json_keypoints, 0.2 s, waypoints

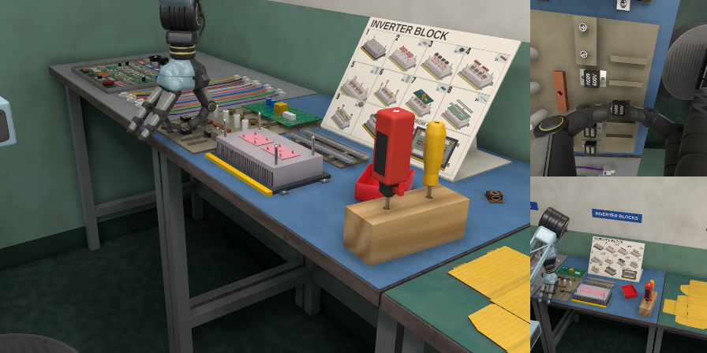R 598 15 12, -3 0 -100, -100 6 3, 21, tips 0 -24 158, 30 122 159, 0 21 160, -30 124 157. Base. Camera -87 -1140 457, 58 71 -40, 78 -63 0
{"arm": {"points": [602.4, 15.0, 131.7, 619.0, 13.6, 11.1, 577.9, 15.9, 12.5], "thumb": [0.0, -23.6, 158.2], "index": [30.3, 122.2, 159.3], "middle": [0.0, 20.9, 160.0], "ring": [-30.3, 124.4, 157.0]}, "base": [0.0, 0.0, 0.000]}

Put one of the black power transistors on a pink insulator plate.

{"arm": {"points": [602.4, 14.9, 131.7, 613.7, 13.9, 11.3, 583.2, 15.6, 12.3], "thumb": [0.0, -17.7, 158.2], "index": [30.3, 124.7, 156.9], "middle": [0.0, 15.7, 160.1], "ring": [-30.3, 124.5, 156.9]}, "base": [-0.1, 0.0, 0.000]}
